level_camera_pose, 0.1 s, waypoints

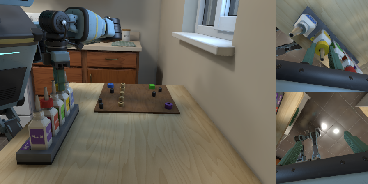R -540 112 454, 0 100 0, -60 0 -80, 110. L -262 228 712, 0 100 0, 57 0 -82, 33. Base. Camera 1153, 1 32 95, 100 -4 0
R365528363500600500440500420110 L435557428500600500557500418033 B500500500

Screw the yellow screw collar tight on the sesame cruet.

L435558428500600500488500401018
